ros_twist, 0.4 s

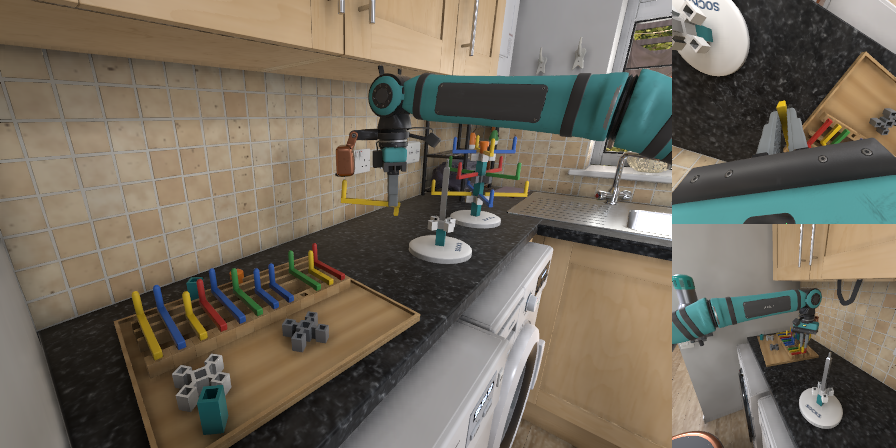R 708 259 182, -2 -2 -100, -85 53 1, 11. Base. Camera 132 698 363, 85 -43 -31, -46 -89 -2

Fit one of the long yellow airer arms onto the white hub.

twist: {linear: {x: 0.061, y: -0.239, z: -0.002}, angular: {x: -0.12, y: 0.04, z: 0.66}}
gripper: {position: 0.000}
cmd_vel: {linear: {x: 0.000, y: 0.000}, angular: {z: 0.000}}
